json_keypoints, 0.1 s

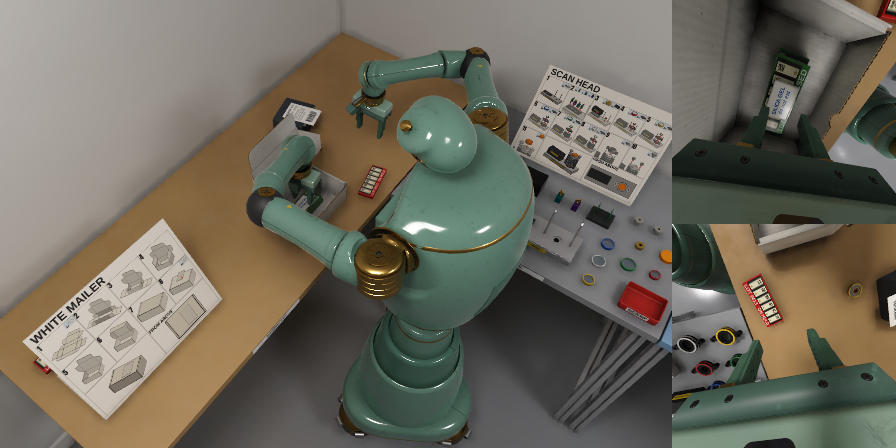R 409 -291 1056, 3 0 -100, 100 1 3, 63. L 466 -23 956, 0 -3 -100, -99 -14 0, 41. Base. Camera -246 805 2301, 34 -48 -81, -81 -58 0
{"right": {"points": [405.8, -291.5, 1176.2, 367.8, -291.8, 1055.1, 450.5, -291.2, 1057.4]}, "left": {"points": [465.9, -20.3, 1075.9, 435.8, -27.5, 956.1, 496.0, -19.1, 955.9]}, "base": [0.0, 0.0, 0.000]}

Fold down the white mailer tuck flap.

{"right": {"points": [435.0, -284.3, 1185.5, 397.3, -284.5, 1063.1, 486.8, -283.9, 1068.4]}, "left": {"points": [458.9, -6.4, 1081.3, 430.6, -20.9, 962.4, 483.0, -4.9, 960.6]}}
